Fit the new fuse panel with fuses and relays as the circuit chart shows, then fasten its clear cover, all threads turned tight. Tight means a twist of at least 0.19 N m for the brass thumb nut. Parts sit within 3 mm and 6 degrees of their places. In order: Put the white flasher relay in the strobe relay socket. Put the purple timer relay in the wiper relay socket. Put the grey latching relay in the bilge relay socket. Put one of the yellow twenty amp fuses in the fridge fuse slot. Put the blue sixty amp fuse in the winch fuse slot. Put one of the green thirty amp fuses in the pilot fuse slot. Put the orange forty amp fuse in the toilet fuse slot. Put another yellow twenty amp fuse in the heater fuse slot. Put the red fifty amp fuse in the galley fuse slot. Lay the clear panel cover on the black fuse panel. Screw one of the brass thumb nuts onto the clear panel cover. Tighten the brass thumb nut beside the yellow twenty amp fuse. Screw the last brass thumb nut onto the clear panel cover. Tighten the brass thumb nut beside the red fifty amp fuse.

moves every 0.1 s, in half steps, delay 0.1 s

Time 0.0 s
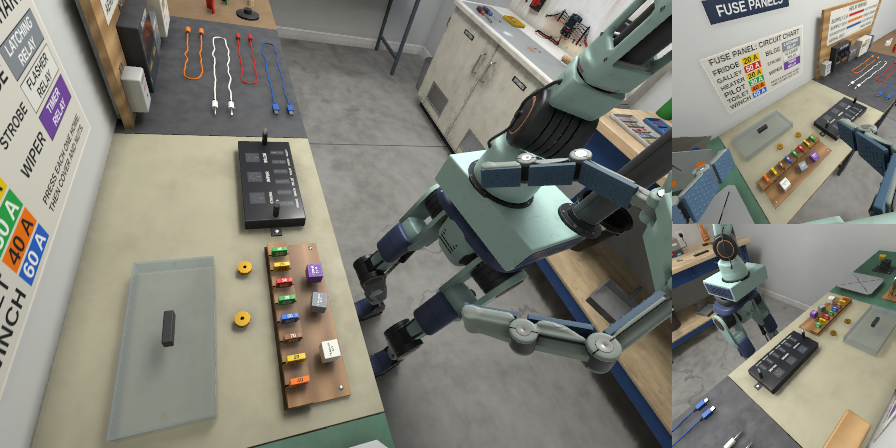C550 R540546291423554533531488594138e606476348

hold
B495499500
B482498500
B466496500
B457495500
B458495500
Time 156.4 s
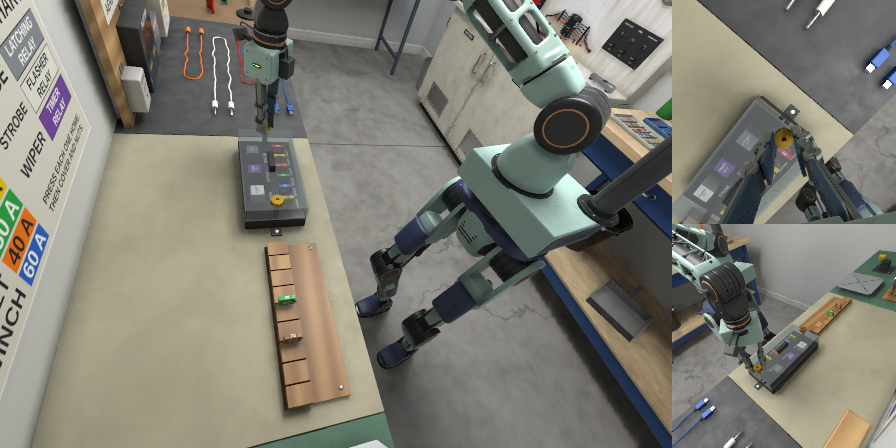C550 R482616417499600500537500593024e566525435

R498512500
R498512500500498502500
R498500500500500500500
hold
hold
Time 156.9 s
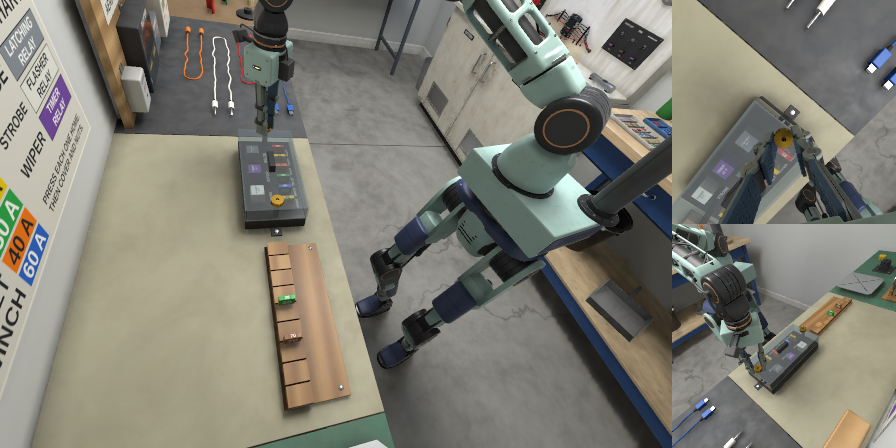C550 R482616417499600501537500593024e566526435

hold
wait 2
R498500500500502502500
R498502500500528502500
R498504500500562500500
R498504500500584500500
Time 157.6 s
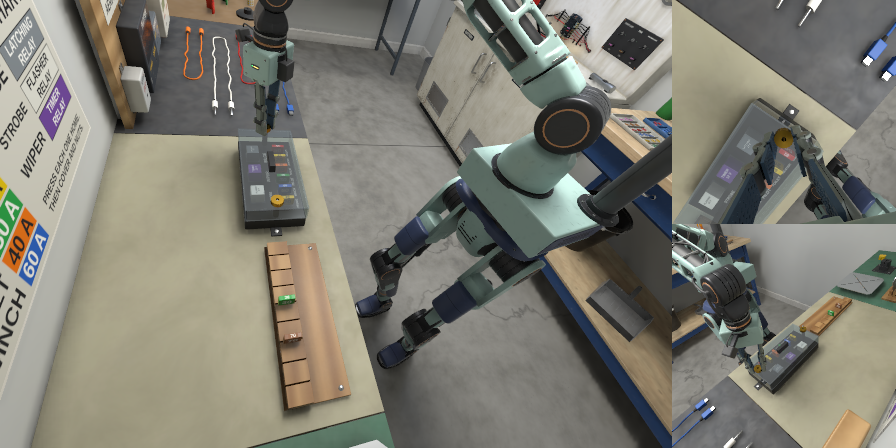C550 R482616417499600500550500587024e566525435

R498506500500592500500
R498506500500596500500
R498504500500596500500
R498504500500596500500
R500504500500596500500
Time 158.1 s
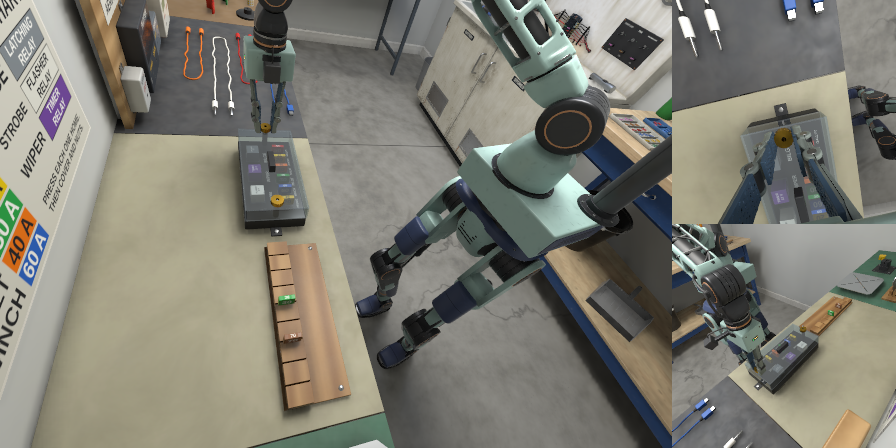C550 R482616417498600500598501518024e565520430

R500504500500596500500
R500504500500598498500
R500504500500598498500
R500506500500594500500
R500504500498594500500
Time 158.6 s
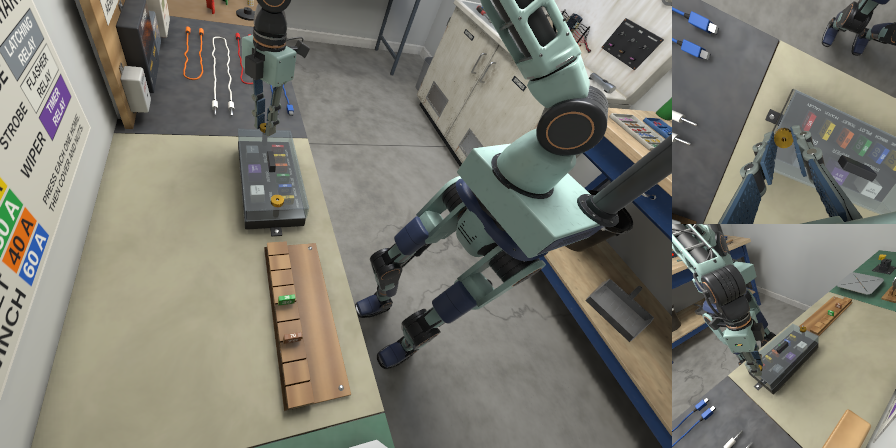C550 R482616417498600501575502434024e564515423

R500504500498596498500
R500504500500596498500
R500504498500596498500
R500504498498596498500
R500504498498594500500
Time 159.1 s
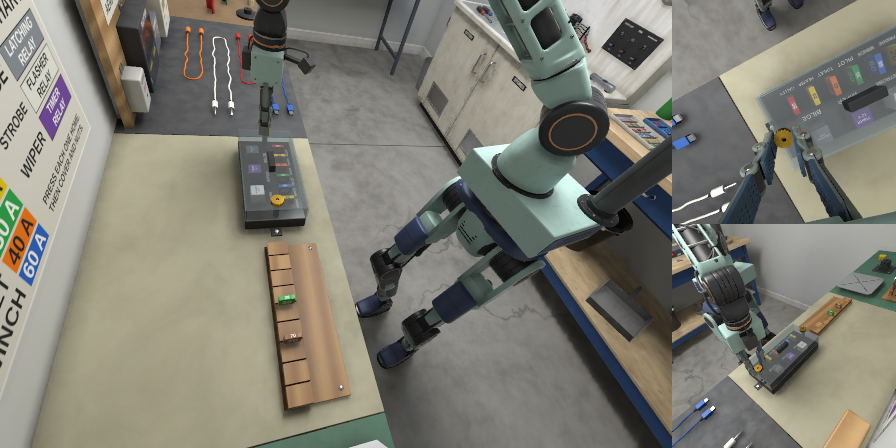C550 R482616417498600501495500400024e563512416

R500504498500596500500
R500504498500596500500
R500504496498594500500
R500504496498596498500
R500504496498594498500
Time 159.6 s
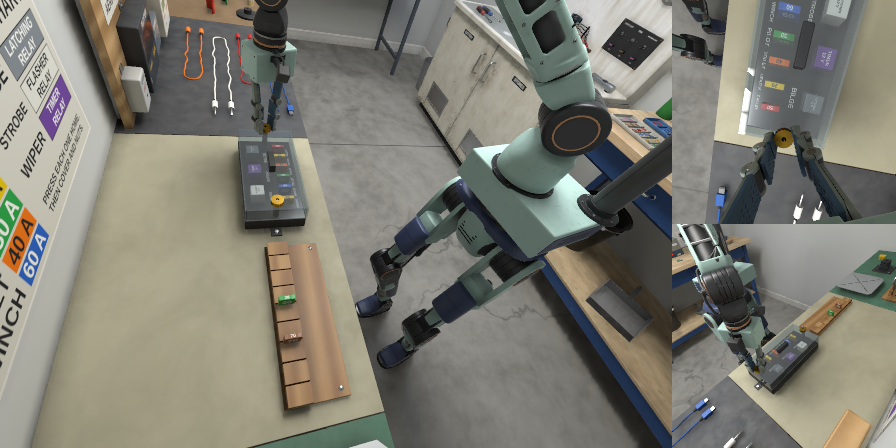C550 R482616418498600501419499442024e562509409

R500504496500596500500
R500504496500594500500
R499504496500594498500
R499504496500596498500
R499504496500596500500
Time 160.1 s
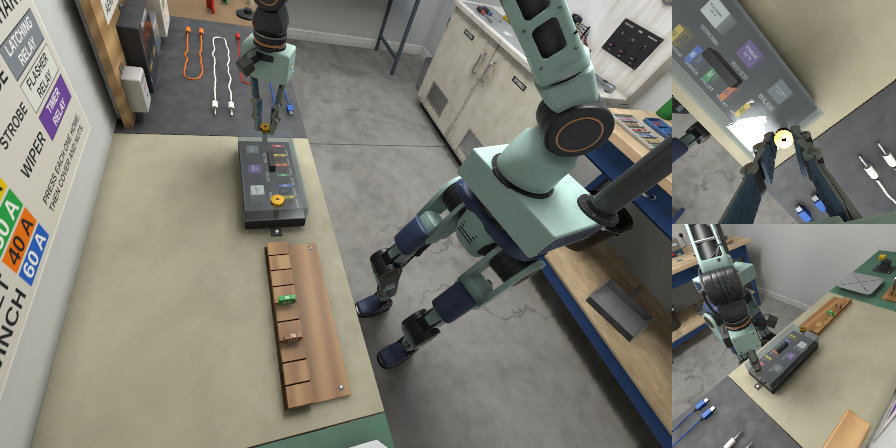C550 R482616418499600501404498527024e560509401

R499504496498596500500
R499504496498590500500
R499506496500576500500
R497504496500556500500
R497504496500528500500
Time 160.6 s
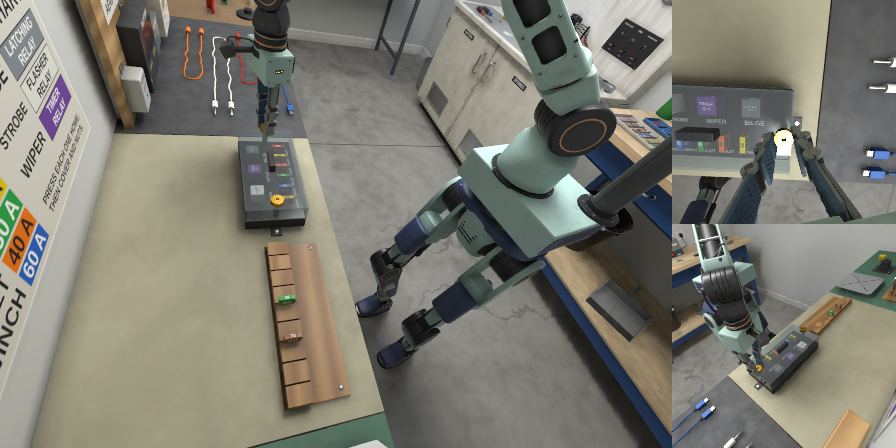C550 R483616418498600501452499588024e559509394

hold
hold
R498500500500500500500
hold
hold
hold
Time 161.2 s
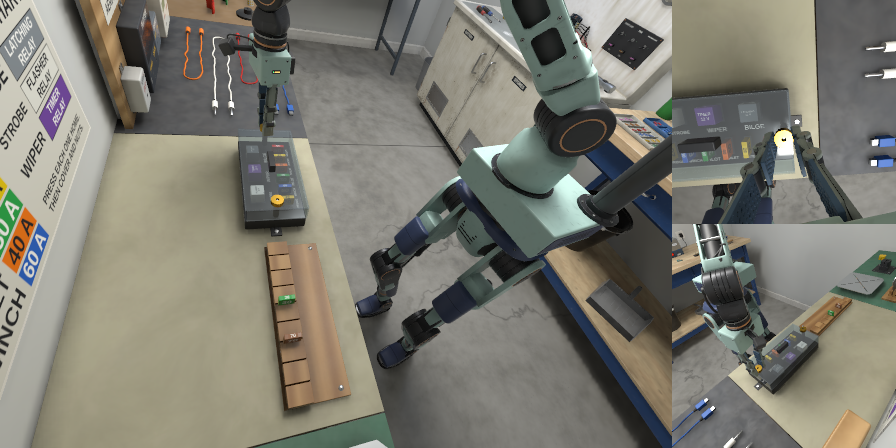C550 R482616418498600501460499592024e559509393

R500500500500500500500
hold
hold
hold
R500500500500500500515
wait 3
R500500500500498500500
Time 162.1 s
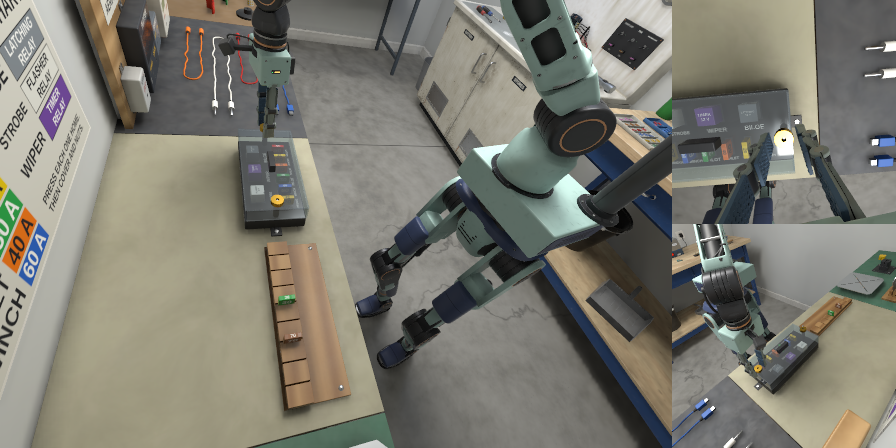C550 R482616418498600501460499592039e559509393

R498502498500484500500
R498504498500468500500
R498504498500440500500
R500502498500412500500
R500500500500400500500
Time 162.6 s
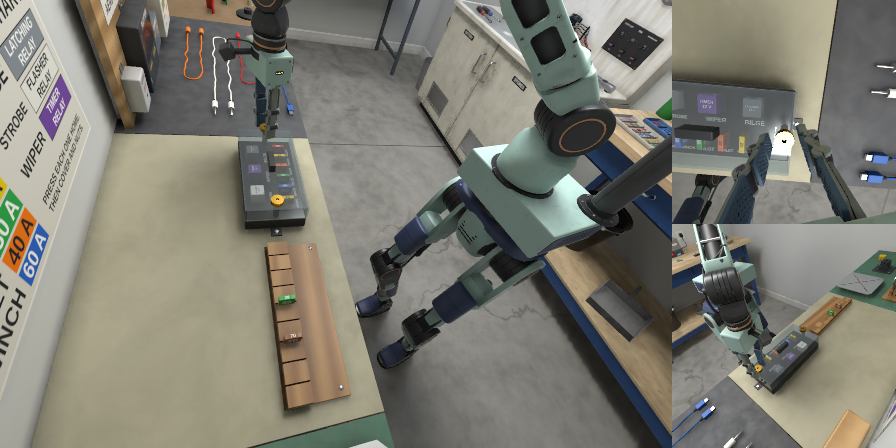C550 R482617417498600501438499578039e559509394

R500500500500396500500
R500500502500394500500
R500500500498394500500e508500535
R500500500498394500500
R500500502500394502500
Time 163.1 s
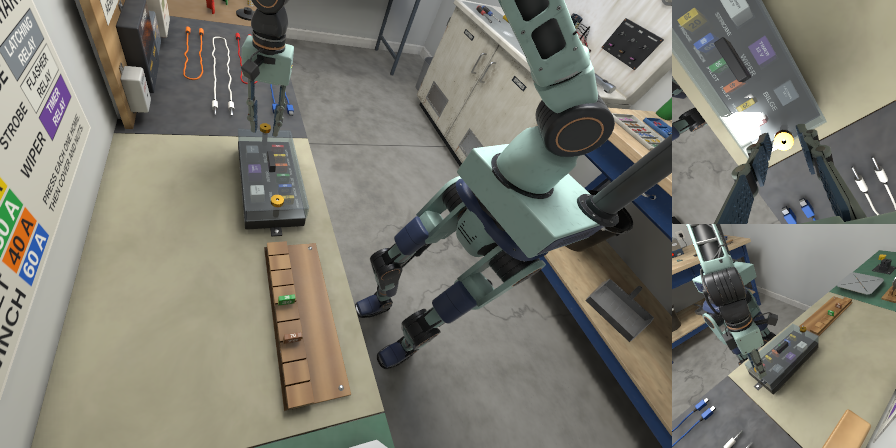C550 R482617417499600501400499493039e560509402

R500500500500396502500
R500498498500394500500
R500500500500394500500
R500502500500394500500e506508533
R502502500500396500500
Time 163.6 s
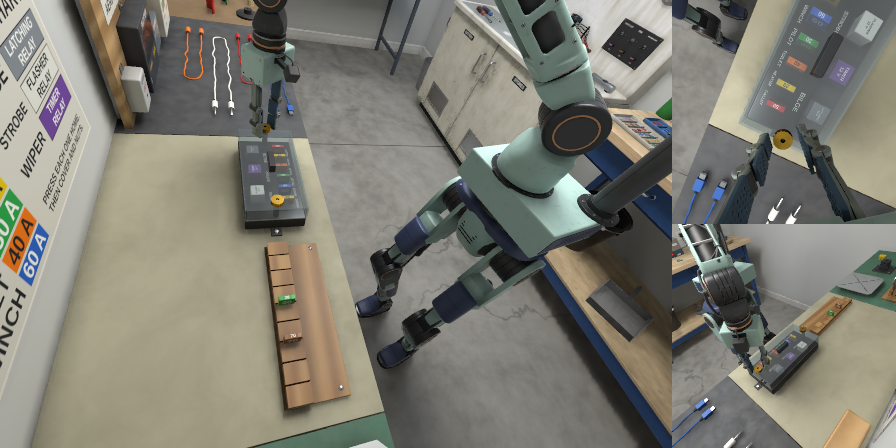C550 R482617417498600501452500412039e562510409

R500500500500394500500
R500498500500396500500
R500500500500396502500
R500500502500394502500
R500500500500394500500e504516531
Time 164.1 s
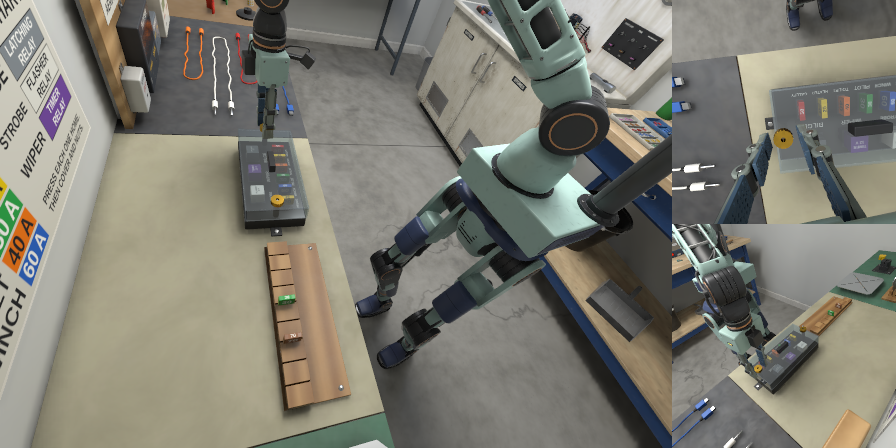C550 R482617417498600500547501412039e563512417

R500500500500394500500
R500500500500396500500
R500500500500396500500
R500500500500396502500
R500502502500394502500
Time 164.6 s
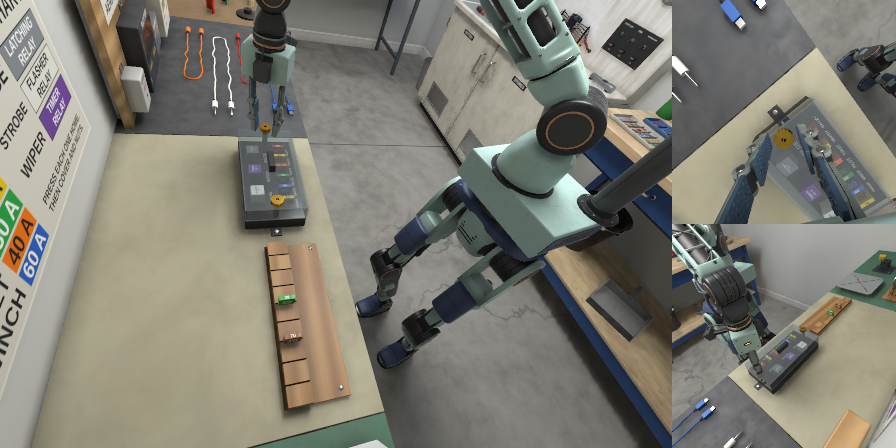C550 R482617417499600500600501491039e564516424

R500500500500394500500e503520527
R500500500502412500500
R500500500500436500500
R500500500500462500500
hold
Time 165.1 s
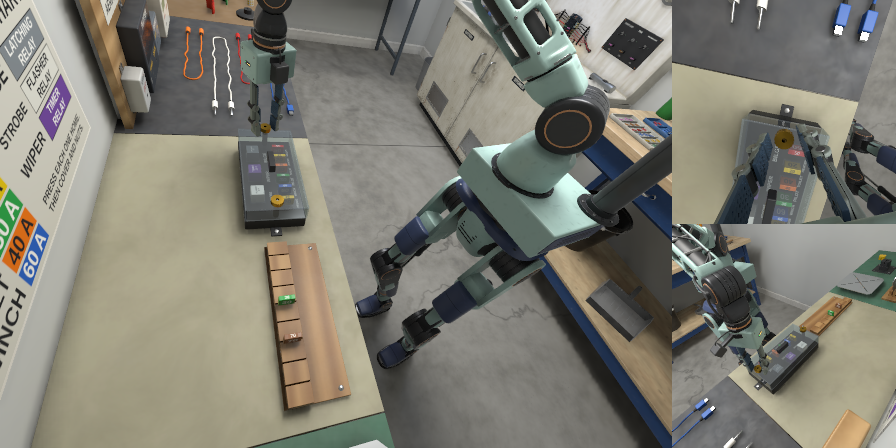C550 R482617417499600500573501569039e565520429

hold
R500500500500500500461
hold
hold
hold
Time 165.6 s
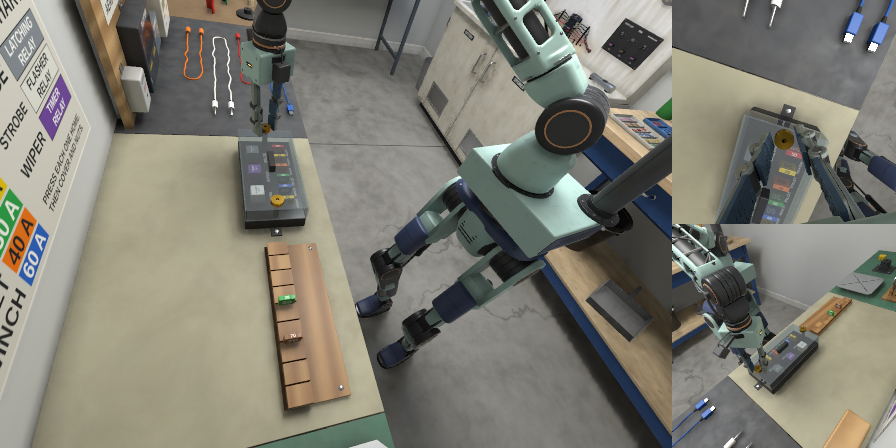C550 R482617417499600501568500573028e565520429

hold
hold
R500500498500502500500
R500500498500528500500
R500500498500562500500
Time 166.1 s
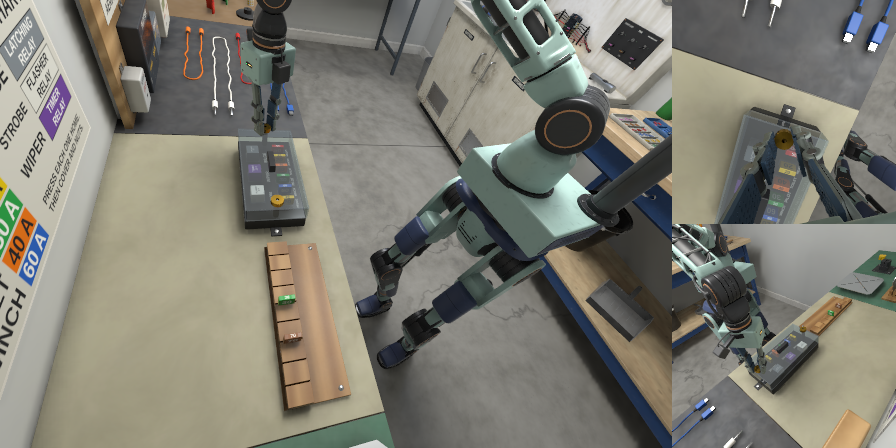C550 R482617417499600501569500573024e565520429

R500500498500586500500
R500500498500600500500e500486484
R500500498500604500500
R500500498498604500500
R500500498500606500500
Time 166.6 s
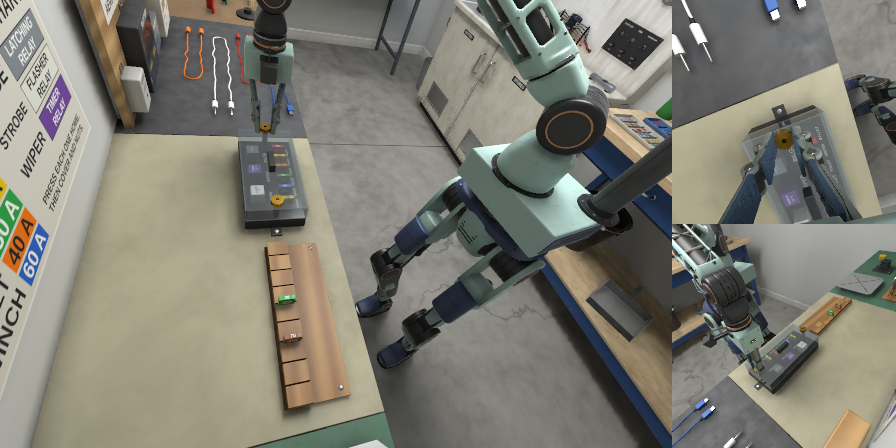C550 R482617417498600501600502503024e564516425

R500500498500606500500
R498500498500608500500
R498500498500606498500
R498500498498606498500e495494477
R498500498498606500500
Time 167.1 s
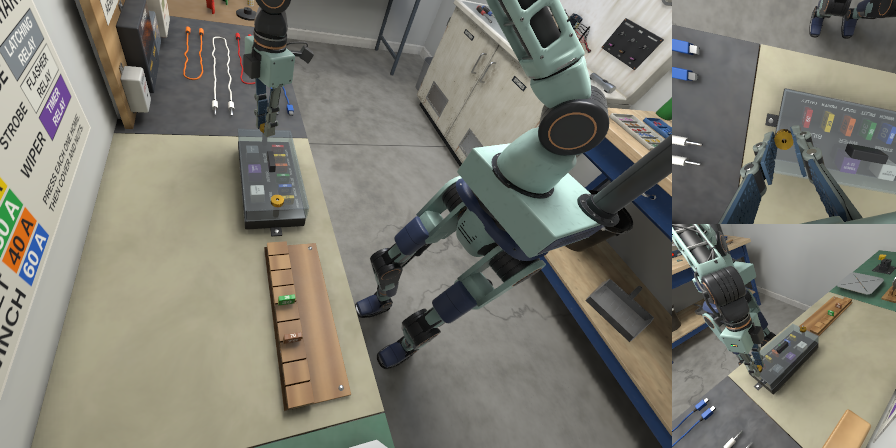C550 R482617417498600501557501418024e563512417

R498500498500606500500
R498500498500606500500
R498500498500606500500
R498500498500604500500e497496479
R498500498500606500500
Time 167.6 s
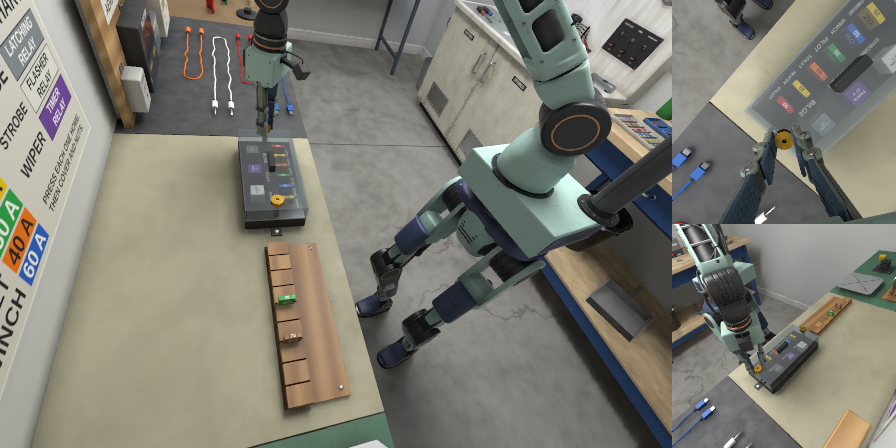C550 R482617417498600501461500408023e562510410

R498500498498608500500
R498500498498606500500
R498500498500606500500
R498500498500604500500
R498500498500604500500
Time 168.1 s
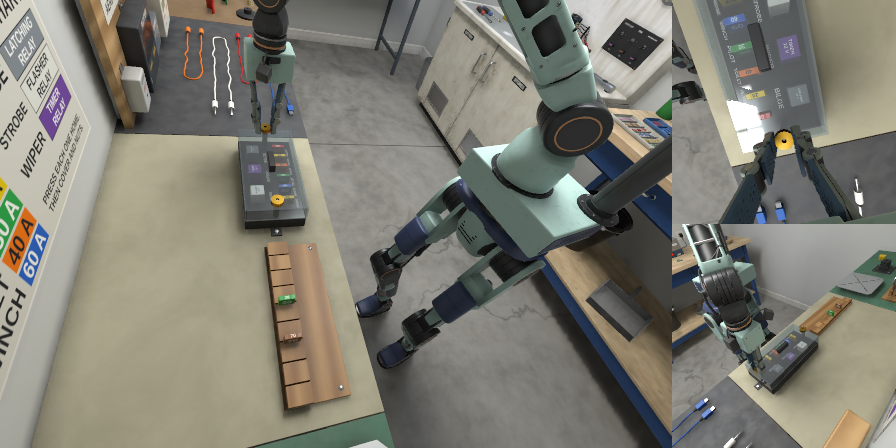C550 R482617417498600500401498484023e561509403

R498500498500608498500
R500500498500608498500
R500500498500606500500e497500479
R500500498500604500500
R500500498498588500500
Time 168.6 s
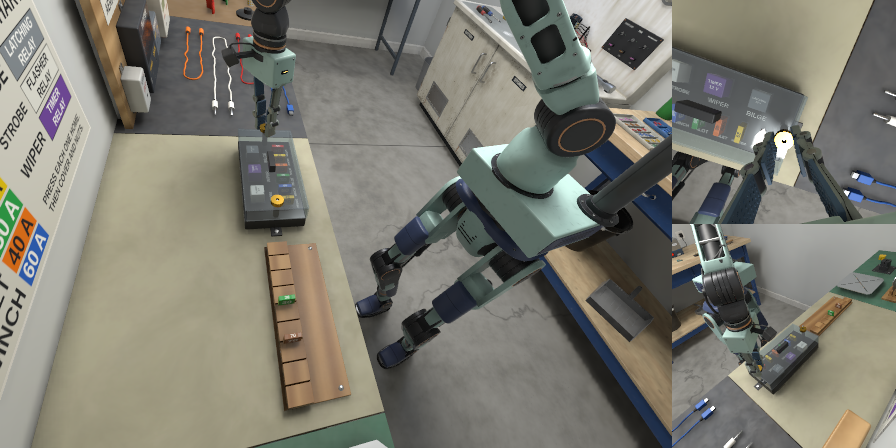C550 R482617417498600501432498573023e559509395

R500500498500564500500
R500500498500536498500
hold
R500500498500502500500
hold
